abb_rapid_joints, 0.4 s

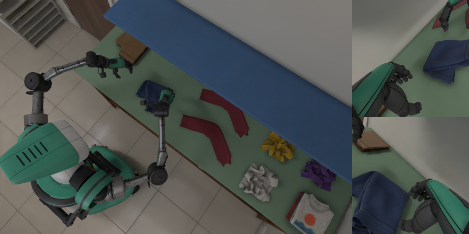R joints 98 39 -47 86 67 -76 19, 711 -152 103, 7 17 -98, 93 34 13, 60, tips 15 9 124, 21 84 126, 4 84 125, -12 85 122, -27 87 109. L joints 128 45 -88 85 95 -62 18, 689 127 118, -1 -16 -99, -90 44 -6, 60, tips 15 -9 124, 21 -85 126, 4 -85 125, -13 -85 121, -28 -87 109. Torso joints 63. Base. Camera 418 -469 1219, 21 17 -96, 61 -79 0
T_ROB_R: MoveAbsJ [97.6,38.9,-47.5,85.9,66.7,-75.8,18.6], vmax, fine, tool0;
T_ROB_R: g_MoveTo 60.4;
T_ROB_R: Set_thumb [15.0,9.0,124.5];
T_ROB_R: Set_index [20.8,84.5,125.5];
T_ROB_R: Set_middle [3.9,84.2,125.2];
T_ROB_R: Set_ring [-12.4,84.6,121.7];
T_ROB_R: Set_little [-27.4,87.4,109.5];
T_ROB_L: MoveAbsJ [127.6,44.6,-87.7,84.6,95.1,-61.6,18.4], vmax, fine, tool0;
T_ROB_L: g_MoveTo 60.2;
T_ROB_L: Set_thumb [15.0,-9.4,124.1];
T_ROB_L: Set_index [20.8,-84.6,125.6];
T_ROB_L: Set_middle [4.2,-84.7,125.2];
T_ROB_L: Set_ring [-12.6,-85.1,121.3];
T_ROB_L: Set_little [-27.6,-87.2,109.4];
Set_torso [63.1];
Set_base [0.0,0.0,0.0];

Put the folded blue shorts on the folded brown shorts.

T_ROB_R: MoveAbsJ [104.3,26.6,-49.3,63.3,67.8,-75.9,8.5], vmax, fine, tool0;
T_ROB_R: g_MoveTo 60.0;
T_ROB_R: Set_thumb [15.1,9.4,124.5];
T_ROB_R: Set_index [20.8,84.0,125.5];
T_ROB_R: Set_middle [3.9,84.4,125.2];
T_ROB_R: Set_ring [-12.3,84.7,121.6];
T_ROB_R: Set_little [-27.5,87.4,109.5];
T_ROB_L: MoveAbsJ [127.8,27.2,-91.3,70.2,87.3,-60.8,36.1], vmax, fine, tool0;
T_ROB_L: Set_thumb [15.1,-9.7,124.1];
T_ROB_L: Set_index [20.8,-84.7,125.6];
T_ROB_L: Set_middle [4.3,-84.9,125.2];
T_ROB_L: Set_ring [-12.5,-85.3,121.3];
T_ROB_L: Set_little [-27.4,-86.4,109.3];
Set_base [-0.1,0.0,0.0];
